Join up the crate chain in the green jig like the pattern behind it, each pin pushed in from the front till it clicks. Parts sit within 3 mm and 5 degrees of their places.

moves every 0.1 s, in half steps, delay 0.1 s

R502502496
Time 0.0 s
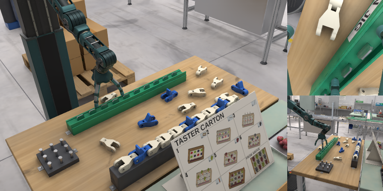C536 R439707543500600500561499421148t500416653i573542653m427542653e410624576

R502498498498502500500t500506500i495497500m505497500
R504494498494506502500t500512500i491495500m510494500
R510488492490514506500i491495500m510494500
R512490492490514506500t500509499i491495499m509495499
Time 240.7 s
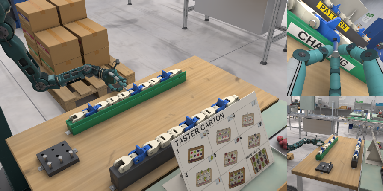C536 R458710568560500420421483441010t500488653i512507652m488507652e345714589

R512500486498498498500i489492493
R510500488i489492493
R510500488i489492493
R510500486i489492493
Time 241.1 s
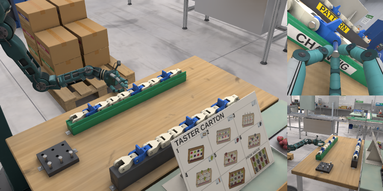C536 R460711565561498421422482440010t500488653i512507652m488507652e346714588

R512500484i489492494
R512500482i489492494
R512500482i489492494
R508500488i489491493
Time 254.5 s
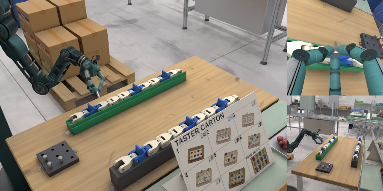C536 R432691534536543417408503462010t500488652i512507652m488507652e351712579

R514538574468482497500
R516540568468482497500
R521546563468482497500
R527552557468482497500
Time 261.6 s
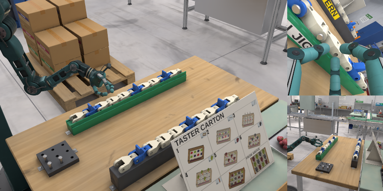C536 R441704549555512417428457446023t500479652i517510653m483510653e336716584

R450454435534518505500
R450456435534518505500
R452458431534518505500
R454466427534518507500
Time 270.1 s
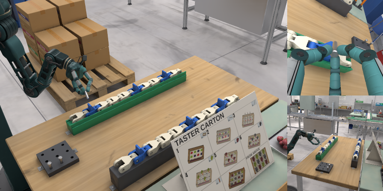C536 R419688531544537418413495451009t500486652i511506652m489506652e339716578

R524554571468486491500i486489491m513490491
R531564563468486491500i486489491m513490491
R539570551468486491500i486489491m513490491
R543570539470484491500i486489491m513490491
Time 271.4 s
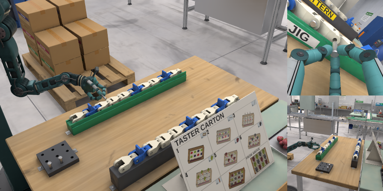C536 R432710549561500420422482440010t500486652i511506652m489506652e318718583

R502500494i487488491m513489491
R506500490i487488491m513489491
R510502486500498498500i487488491m513489491
R510502484i487488491m513489491
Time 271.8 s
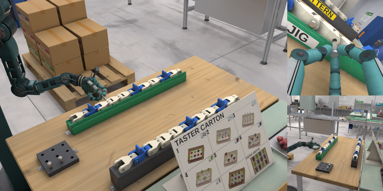C536 R433710548561500421422483440010t500486652i511506652m489506652e319718583

R508500484i487488491m513489492
R510498484i487488491m513489492
R512500486i487488491m513489492
R512500484t500514493i487488491m513489491
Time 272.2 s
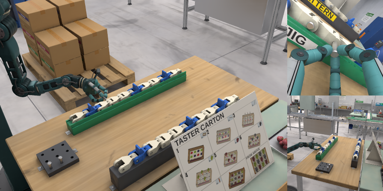C536 R435710545561500421422483440010t500486652i511506652m489506652e321718583

R512500482i487488491m513489491
R510500484i487488491m513489491
R508500490i487488491m513489491
R504500494i487488491m512489492
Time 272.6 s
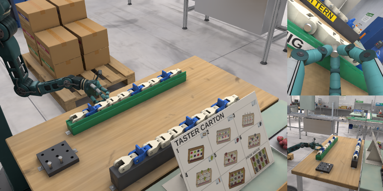C536 R438710542561500421422483440009t500486652i511506652m489506652e323718583

Ri487488491m512489492
Ri487488491m512489492
Ri487488491m512489492
Rt500511494i490490493m510491493
Rt500504498i496496498m504496498
Rt500499500i501500500m499500500
Rt500499500
Rt500498500i502501500m499501500
Rt500498500i502501500m498501500
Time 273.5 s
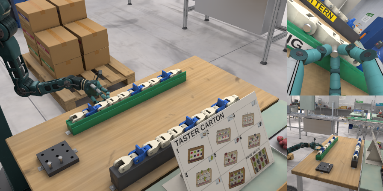C536 R438710541561500421422483439013t500484652i512507653m488507653e324718583

Rt500496500i504502500m496502500
hold
Rt500499500i503502500m497502500
hold
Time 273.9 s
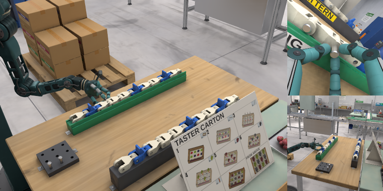C536 R438710541561500421422483440020t500481652i515509653m485509652e324718583

Rt500501500
R496500506498500502500t500499500
R492498512496500504500t500499500
R490498514492500512500
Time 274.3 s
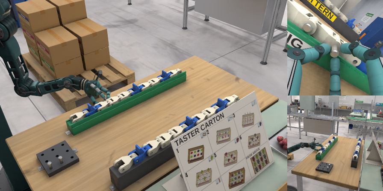C536 R437710542561500421422482440022t500481652i517510653m483510653e324718583

R492498514486500520500t500502500i498499500m502499500
R494496512479502526500t500505500i495497500m504497500
R494496510477502527500
R496496508481502526500t500505500i495497500m505497500
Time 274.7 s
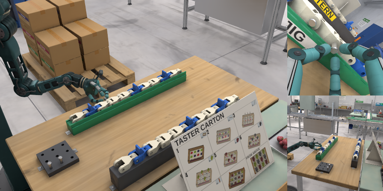C536 R436710544561499421426464443017t500483652i514508653m485508653e323718583

R496496506485502522500t500505500i495497500m505497500
R498496504492500512500t500505500i495497500m505497500
R500500500496500504500t500505500i495497500m505497500
R502502496t500505500i495497499m505497499
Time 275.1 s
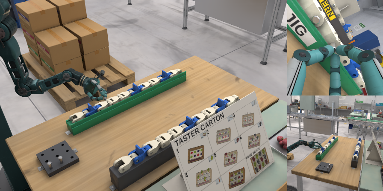C536 R435709546561500420431450448005t500489652i509505653m491505653e324718583

R504500494t500505500i495497499m505497499
R506500490t500502500i498499499m502499499
R510500486t500504498i494496497m506496497
R514498482t500508496i489493494m511494494
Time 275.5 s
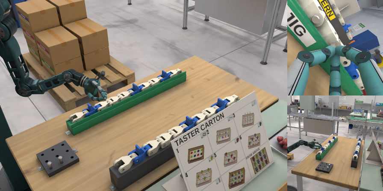C536 R436709544560499420431450448000t500492653i507504653m493504653e325718583

R517498478t500519488i475486481m524486482
R519500476t500528480i465480468m534480469
R519500474t500529479i464479465m536479466
R517500478
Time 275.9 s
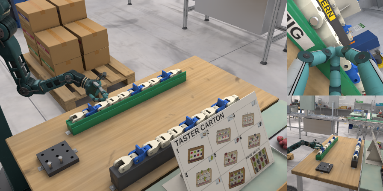C536 R438709542560499420431450448000t500494652i505503653m494503652e327717583

R514498482m535480467
hold
R510498488
hold
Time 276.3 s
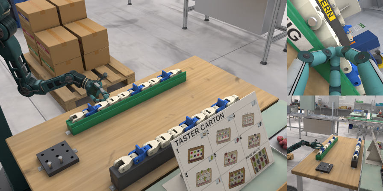C536 R439709540560499420431450448000t500494652i505503652m495503652e329717582

hold
R506500492
R502500498t500527480i465480466m534480468
R492498512t500518487i475485478m525486479
R477496525502502500500t500500496i495497493m504497494
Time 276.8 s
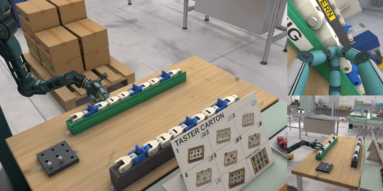C536 R439709540560499420431450448000t500494652i505503652m495503652e329717582

R467488523508506498500t500487500i511506499m489506500
R466478511514510498500t500486502i513507501m487507501
R468464487522514497500
R471456467528518497500i507504502
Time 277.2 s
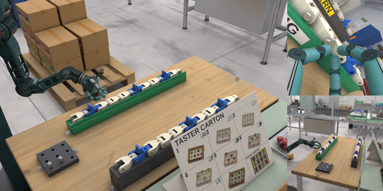C536 R432706543556505418428454448017t500482652i514508652m486508652e325718583

R471454457530522495500t500498500
R471456455530524497500
R473458453532522497500
R475460449532522497500
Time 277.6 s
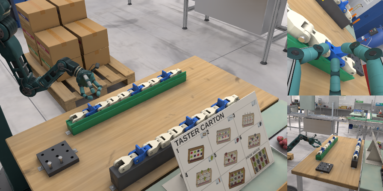C536 R426697534544522413419468451026t500479652i518511653m482511653e331717582

R477466445530522497500
R479472443530522497500
R479480439532522497500
R482484436532524497500
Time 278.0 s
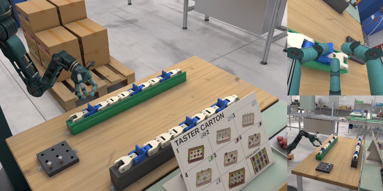C536 R421691523531541414411480458026t500479652i518511653m482511653e344714577

R484490432530524497500
R488496432530522497500
R488502430530520497500
R488504430530520497500
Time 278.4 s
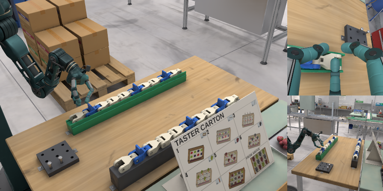C536 R417690509519559422405491470026t500479652i518511653m482511653e355709567

R488508426532522497500
R488510426532522497500
R488510426532522497500
R488510426532520497500
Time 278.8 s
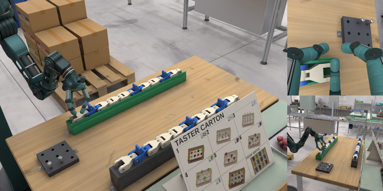C536 R415693494509575435401498484026t500479652i518511653m482511653e360703554

R488510426532520497500
R486512426532522497500
R486512426530522497500
R486512426530520497500
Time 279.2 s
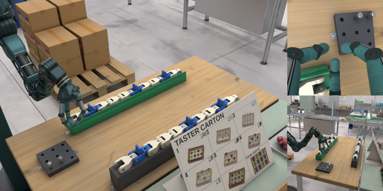C536 R412696479502589454400502500026t500479652i518511653m482511653e362694541

R484512428530520495500
R482514428532522495500
R484514428530522495500
R484514430530520497500
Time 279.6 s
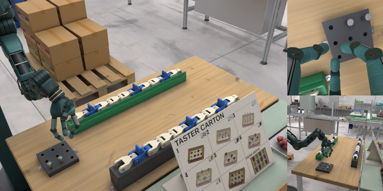C536 R408699464499597475401503516026t500479652i518511653m482511653e361683527

R482514434528520497500
R481512438526518497500
R487510454520514496500
R491506470514510496500
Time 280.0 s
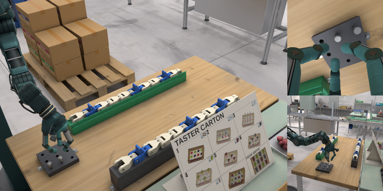C536 R404701451499600496405500530026t500479652i518511653m482511653e359668515

R496504488
hold
hold
hold
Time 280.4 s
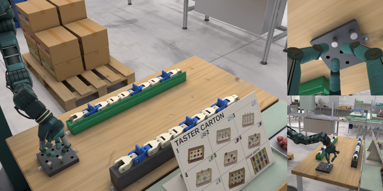C536 R404702449500600500405500533026t500479652i518511653m482511653e358661511

R500506500
R500514500
R500526502
R500534502
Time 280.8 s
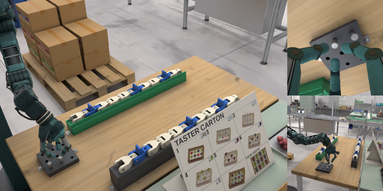C536 R404704449500600500405500533026t500479652i518511653m482511653e358662512

R500536502500500502500
R500530500
R502518500
R500510500
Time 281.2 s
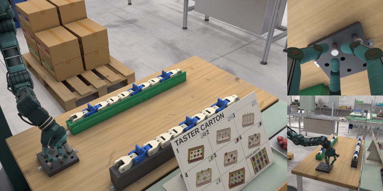C536 R404711449499600500405499533026t500479652i518511653m482511653e358664512

hold
hold
Rt500503500i497498500m503499500
Rt500505500i495497500m504497500
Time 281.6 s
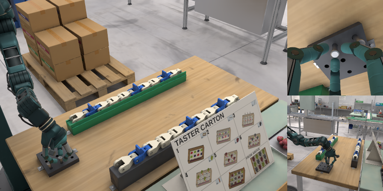C536 R404711449500600500405500533026t500479652i518511653m482511653e358665513

hold
Rt500505500i495497500m505497500
Rt500505500i495497500m505497500
Rt500505500i495497500m505497500
